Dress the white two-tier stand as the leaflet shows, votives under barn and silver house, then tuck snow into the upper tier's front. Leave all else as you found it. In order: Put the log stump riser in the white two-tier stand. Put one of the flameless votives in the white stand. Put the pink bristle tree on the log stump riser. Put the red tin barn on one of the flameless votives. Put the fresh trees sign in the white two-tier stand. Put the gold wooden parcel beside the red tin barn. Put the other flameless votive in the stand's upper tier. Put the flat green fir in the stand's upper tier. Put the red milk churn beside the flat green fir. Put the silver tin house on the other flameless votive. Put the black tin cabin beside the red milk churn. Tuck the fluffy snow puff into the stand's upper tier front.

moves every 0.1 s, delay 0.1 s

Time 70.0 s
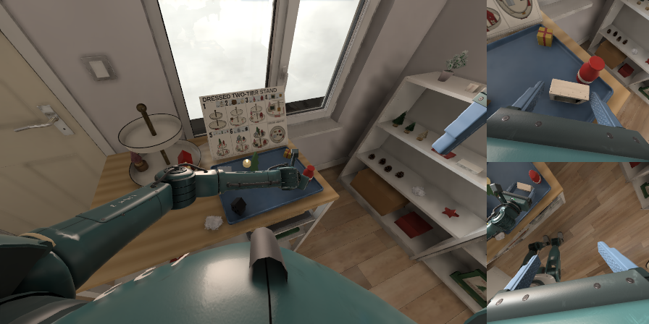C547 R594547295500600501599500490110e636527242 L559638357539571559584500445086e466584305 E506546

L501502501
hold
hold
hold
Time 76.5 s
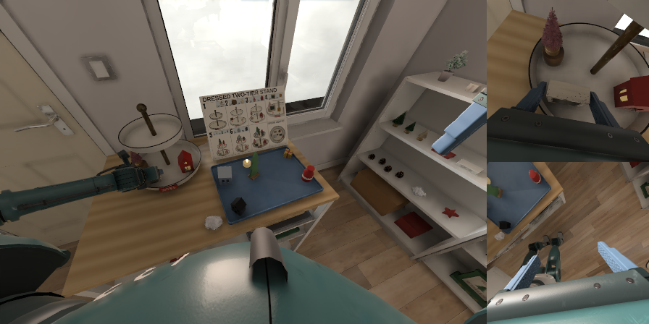C547 R594547295500600501599500490110e636527242 L407636359476571567594500534079e378564269 E506546

L505482484500501500500
L508478481499501500469
L514475485
L523473493498499500500
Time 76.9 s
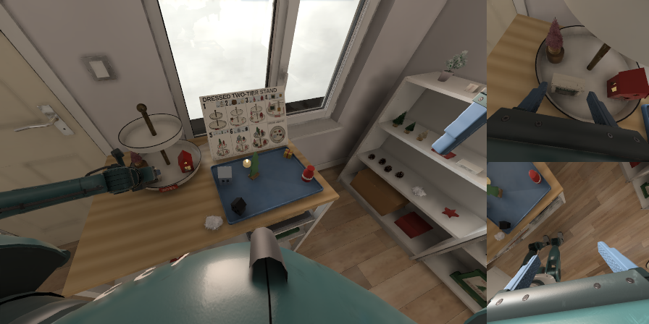C547 R594547295500600501599500490110e636527242 L410628352477571566594500533072e376560265 E506546

L534469503496500499500e507501518
L545467509494501498500e512504529
L551467509494505498500
L552470507495508498500
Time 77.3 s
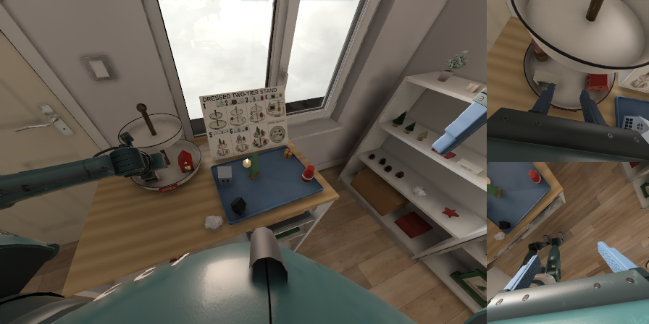C547 R594547295500600501599500490110e636527242 L426614353479576562595500532048e378559271 E506546

L545475505496509499500
L536481503497508499500
L525488502498506499500
L515493501499504499500
